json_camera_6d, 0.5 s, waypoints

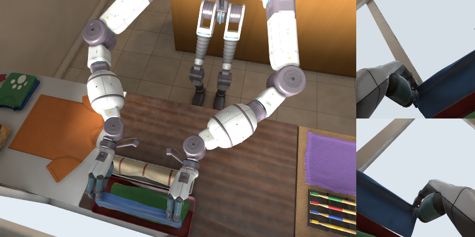R -297 285 853, -15 95 26, -22 22 -95, 0, tips 22 57 152, 29 75 154, 6 70 153. L -15 346 807, -15 95 26, 21 -22 95, 0, tips 22 -55 150, 29 -72 154, 6 -69 153. Base. Camera 1812, -7 -45 -89
{"right": {"position": [-0.297, 0.285, 0.853], "rotation": [0.964, 0.203, -0.170, -0.215, 0.225, -0.950], "gripper": 0.000, "thumb": [0.022, 0.057, 0.152], "index": [0.029, 0.075, 0.154], "middle": [0.006, 0.070, 0.153]}, "left": {"position": [-0.015, 0.346, 0.807], "rotation": [-0.965, -0.199, 0.171, 0.214, -0.222, 0.951], "gripper": 0.000, "thumb": [0.022, -0.055, 0.150], "index": [0.029, -0.072, 0.154], "middle": [0.006, -0.069, 0.153]}, "base": [0.000, 0.000, 0.000]}

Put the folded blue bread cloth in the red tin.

{"right": {"position": [-0.296, 0.312, 0.899], "rotation": [0.962, 0.207, -0.177, -0.226, 0.239, -0.945], "gripper": 0.000, "thumb": [0.025, 0.081, 0.140], "index": [0.029, 0.057, 0.147], "middle": [0.006, 0.064, 0.150]}, "left": {"position": [-0.011, 0.372, 0.848], "rotation": [-0.965, -0.196, 0.176, 0.222, -0.245, 0.944], "gripper": 0.000, "thumb": [0.025, -0.073, 0.142], "index": [0.029, -0.054, 0.147], "middle": [0.006, -0.063, 0.150]}, "base": [0.000, 0.000, 0.000]}
